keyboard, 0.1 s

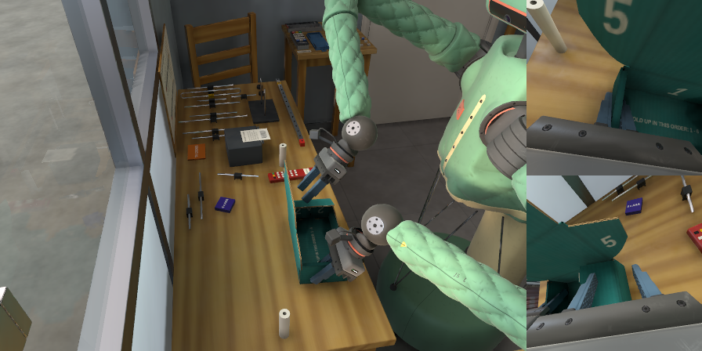R 97 724 807, -65 71 -25, -8 27 96, 62. L 109 795 589, -64 77 -6, -8 0 100, 9. Camera 1601, -1 64 77, 100 2 0

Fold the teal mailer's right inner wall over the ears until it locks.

R> f6 s4 x5 L> x2
